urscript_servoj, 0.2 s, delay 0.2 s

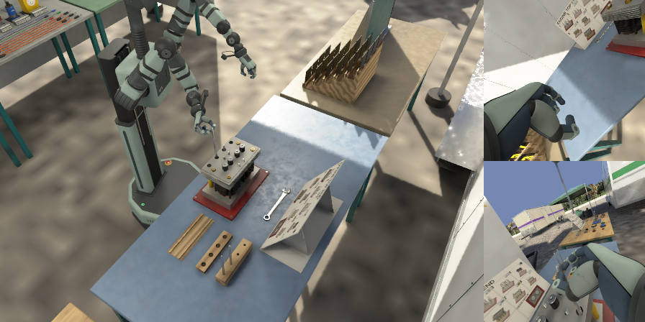R joints 147 -15 24 130 78 5 153, 496 -281 337, 92 -26 -28, -27 -96 3, 0, tips 15 29 91, 16 47 91, 5 37 56, -8 35 50. L joints 162 26 14 119 17 -9 -29, 500 205 281, 0 0 -100, -96 29 0, 14, tips 14 -21 90, 14 -59 91, 5 -36 62, -8 -34 56. Torso joints 723. Base. Camera 983 -1350 1428, -22 64 -74, 95 31 -1
servoj([2.5610, -0.2618, 0.4209, 2.2648, 1.3613, 0.0894, 2.6759]) # right
rq_move(255) # right
set_thumb([0.015, 0.029, 0.091]) # right
set_index([0.016, 0.047, 0.091]) # right
set_middle([0.005, 0.037, 0.056]) # right
set_ring([-0.008, 0.035, 0.050]) # right
servoj([2.8203, 0.4585, 0.2523, 2.0747, 0.2987, -0.1534, -0.5004]) # left
rq_move(211) # left
set_thumb([0.014, -0.021, 0.090]) # left
set_index([0.014, -0.059, 0.091]) # left
set_middle([0.005, -0.036, 0.062]) # left
set_ring([-0.008, -0.034, 0.056]) # left
set_torso([0.723])
set_base([0.000, 0.000, 0.0000])

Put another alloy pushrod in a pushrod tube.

servoj([2.6165, -0.2106, 0.3733, 2.3527, 1.2778, 0.1658, 2.7586]) # right
set_thumb([0.015, 0.033, 0.089]) # right
set_index([0.017, 0.043, 0.089]) # right
set_middle([0.005, 0.037, 0.055]) # right
servoj([2.8222, 0.4577, 0.2530, 2.0730, 0.2995, -0.1566, -0.4997]) # left
rq_move(212) # left
set_index([0.014, -0.058, 0.092]) # left
set_torso([0.722])
set_base([0.000, 0.000, -0.0001])
